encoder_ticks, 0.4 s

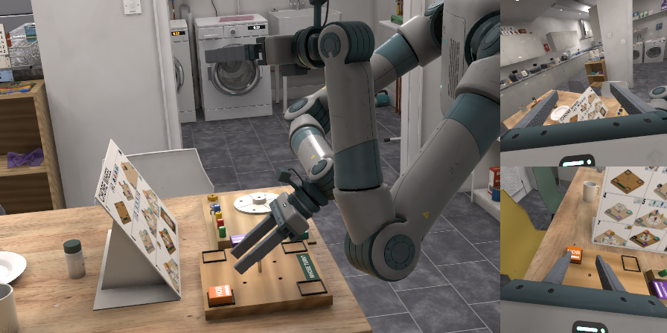R joints 59 -4 -98 93 7 -88 -87, 604 196 101, 77 14 -63, 18 -98 -1, 60. L joints 40 27 12 137 -109 87 0, 573 207 539, 70 -70 -14, -71 -70 -10, 128. Torso joints 755. Base. Camera 484 1402 738, 7 -94 -33, -100 -5 -6
2723,2004,935,3109,2133,1050,1054,60,2499,2355,2180,3605,813,3039,2044,128,755,0,0,2048

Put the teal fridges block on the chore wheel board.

2708,2160,901,3366,2100,947,1085,60,2499,2355,2181,3605,813,3039,2044,128,755,0,0,2048
